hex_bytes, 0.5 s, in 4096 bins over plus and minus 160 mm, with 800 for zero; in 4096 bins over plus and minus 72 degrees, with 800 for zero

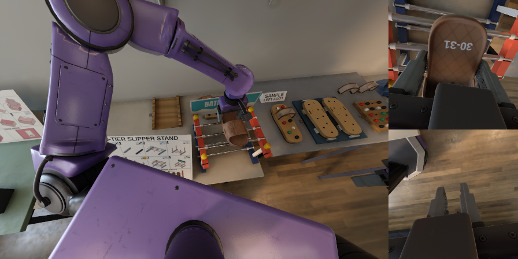R 513 420 40, 0 100 0, 99 0 16, 22. L 154 483 310, 12 99 2, 98 -12 17, 76. Base. Head 17 63. Camera 751, 0 89 45, 100 0 0

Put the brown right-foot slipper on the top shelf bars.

800800800800800800C3480C5E2A6F8037F6826498800800800800800
